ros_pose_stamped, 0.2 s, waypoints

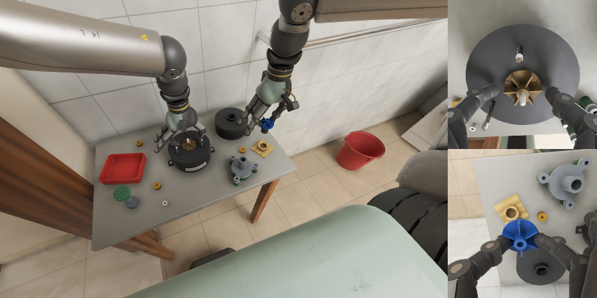R 460 -286 180, 0 0 -100, -6 100 0, 28, tips 0 -24 145, 23 78 145, 0 22 147, -23 84 143. L 532 -38 94, -1 0 -100, -8 -100 0, 54, tips 0 37 145, 23 -103 129, 0 -35 146, -23 -103 129. Base. Camera 126 -27 557, 57 -20 -80, -33 -94 0
right_pose: {position: {x: 0.4597, y: -0.2862, z: 0.1805}, orientation: {x: 0.029, y: -1.000, z: -0.001, w: 0.002}}
right_gripper: {position: 0.0282}
right_thumb: {thumb_x: 0.0000, thumb_y: -0.0237, thumb_z: 0.1449}
right_index: {index_x: 0.0230, index_y: 0.0779, index_z: 0.1451}
right_middle: {middle_x: 0.0000, middle_y: 0.0222, middle_z: 0.1467}
right_ring: {ring_x: -0.0230, ring_y: 0.0836, ring_z: 0.1433}
left_pose: {position: {x: 0.5315, y: -0.0384, z: 0.0935}, orientation: {x: -0.999, y: 0.042, z: 0.006, w: 0.000}}
left_gripper: {position: 0.0545}
left_thumb: {thumb_x: 0.0000, thumb_y: 0.0368, thumb_z: 0.1447}
left_index: {index_x: 0.0230, index_y: -0.1025, index_z: 0.1290}
left_middle: {middle_x: 0.0000, middle_y: -0.0354, middle_z: 0.1461}
left_ring: {ring_x: -0.0230, ring_y: -0.1027, ring_z: 0.1288}
base: {forward: 0.0000, left: 0.0000, turn_left: 0.000}

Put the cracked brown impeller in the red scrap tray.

right_pose: {position: {x: 0.4590, y: -0.2857, z: 0.1812}, orientation: {x: 0.029, y: -1.000, z: 0.000, w: 0.002}}
right_gripper: {position: 0.0140}
right_thumb: {thumb_x: 0.0000, thumb_y: -0.0054, thumb_z: 0.1382}
right_index: {index_x: 0.0230, index_y: 0.0778, index_z: 0.1452}
right_middle: {middle_x: 0.0000, middle_y: -0.0063, middle_z: 0.1339}
right_ring: {ring_x: -0.0230, ring_y: 0.0882, ring_z: 0.1392}
left_pose: {position: {x: 0.5310, y: -0.0385, z: 0.0913}, orientation: {x: -0.999, y: 0.041, z: 0.005, w: 0.000}}
left_gripper: {position: 0.0459}
left_thumb: {thumb_x: 0.0000, thumb_y: 0.0318, thumb_z: 0.1447}
left_index: {index_x: 0.0230, index_y: -0.1026, index_z: 0.1298}
left_middle: {middle_x: 0.0000, middle_y: -0.0313, middle_z: 0.1461}
left_ring: {ring_x: -0.0230, ring_y: -0.1028, ring_z: 0.1287}
base: {forward: 0.0002, left: 0.0000, turn_left: 0.001}
